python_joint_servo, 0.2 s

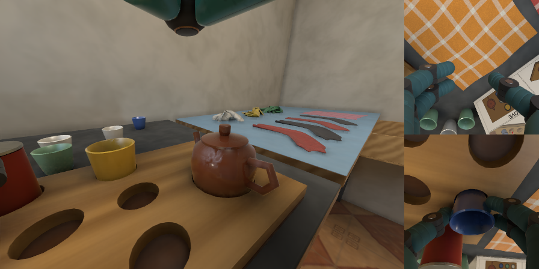R joints 119 23 -78 130 70 -95 22, 316 77 851, 35 12 -93, -33 94 0, 39, tips 0 -30 145, 12 24 147, -12 29 146. L joints 115 93 -66 120 -70 97 102, 424 282 975, 1 0 -100, 69 72 1, 38, tips 0 28 146, 12 -27 147, -12 -27 147. Torso joints 375. Base. Head -35 17. Camera 170 -54 943, 78 -55 -29, -58 -81 0
right.servo_j([2.077, 0.407, -1.361, 2.264, 1.217, -1.657, 0.391])
right.gripper.move(0.039)
right.move_thumb(0.000, -0.030, 0.145)
right.move_index(0.012, 0.024, 0.147)
right.move_middle(-0.012, 0.029, 0.146)
left.servo_j([2.012, 1.625, -1.158, 2.099, -1.222, 1.688, 1.784])
left.gripper.move(0.038)
left.move_thumb(0.000, 0.028, 0.146)
left.move_index(0.012, -0.027, 0.147)
left.move_middle(-0.012, -0.027, 0.147)
torso.move(0.375)
base.move(0.000, 0.000, 0.000)
head.move(-0.618, 0.299)

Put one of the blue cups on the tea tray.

right.gripper.move(0.025)
right.move_thumb(0.000, -0.029, 0.145)
right.move_index(0.012, 0.023, 0.147)
right.move_middle(-0.012, 0.028, 0.146)
left.move_index(0.012, -0.028, 0.147)
head.move(-0.616, 0.299)
